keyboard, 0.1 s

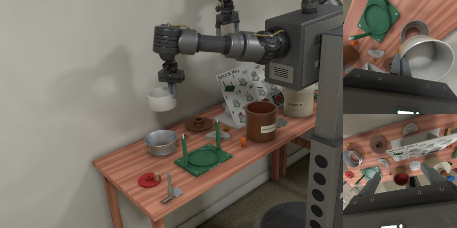R 238 450 1766, 0 100 0, 80 0 60, 110. L -57 624 1502, 0 100 0, -91 0 42, 4. Base. Camera 1707, -5 43 90, 99 11 0

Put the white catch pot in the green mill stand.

R> a1 w1 L> a1 w1 x3 B -14 0 0.1
